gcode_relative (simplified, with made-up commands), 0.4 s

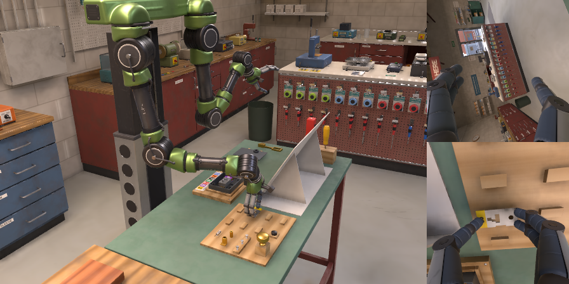R 452 -12 897, 0 0 -100, 0 -100 0, 54, tips 0 -35 145, 12 36 147, -12 36 147. L 234 659 1267, 48 82 -32, -35 -15 -92, 120, tips 0 69 145, 12 -68 147, -12 -68 147. Base. Camera 1015 -1283 1760, -47 80 -38, 87 50 -3

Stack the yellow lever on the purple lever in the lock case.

T1 G91 G1 X-20.7 Y8.9 Z31.2 A-0.3 B0.1 C-0.3 S39.0
